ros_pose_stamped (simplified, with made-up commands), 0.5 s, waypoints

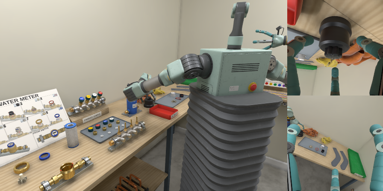R 304 -421 543, 76 65 -7, 65 -76 -1, 142, tips 0 -82 147, 71 41 147, -71 41 147. L 608 261 84, 51 -24 -83, -12 93 -34, 96, tips 0 56 146, 49 -28 147, -49 -28 146. Base. Camera -705 642 575, 92 -24 -33, -25 -97 0
right_pose: {position: {x: 0.3040, y: -0.4206, z: 0.5431}, orientation: {x: -0.688, y: -0.249, z: -0.639, w: 0.238}}
right_gripper: {position: 0.1421}
right_thumb: {thumb_x: 0.0000, thumb_y: -0.0818, thumb_z: 0.1467}
right_index: {index_x: 0.0707, index_y: 0.0408, index_z: 0.1467}
right_middle: {middle_x: -0.0707, middle_y: 0.0408, middle_z: 0.1467}
left_pose: {position: {x: 0.6079, y: 0.2611, z: 0.0835}, orientation: {x: -0.103, y: 0.950, z: -0.152, w: 0.252}}
left_gripper: {position: 0.0962}
left_thumb: {thumb_x: 0.0000, thumb_y: 0.0556, thumb_z: 0.1463}
left_index: {index_x: 0.0485, index_y: -0.0279, index_z: 0.1468}
left_middle: {middle_x: -0.0491, middle_y: -0.0285, middle_z: 0.1464}
base: {forward: 0.0000, left: 0.0000, turn_left: 0.000}

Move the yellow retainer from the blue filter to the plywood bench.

right_pose: {position: {x: 0.3041, y: -0.4206, z: 0.5430}, orientation: {x: -0.688, y: -0.249, z: -0.639, w: 0.238}}
left_pose: {position: {x: 0.5807, y: 0.2832, z: 0.1844}, orientation: {x: -0.213, y: 0.953, z: -0.129, w: 0.171}}
left_gripper: {position: 0.0754}
left_thumb: {thumb_x: 0.0000, thumb_y: 0.0456, thumb_z: 0.1463}
left_index: {index_x: 0.0385, index_y: -0.0219, index_z: 0.1468}
left_middle: {middle_x: -0.0384, middle_y: -0.0221, middle_z: 0.1465}
base: {forward: 0.0002, left: 0.0001, turn_left: 0.000}
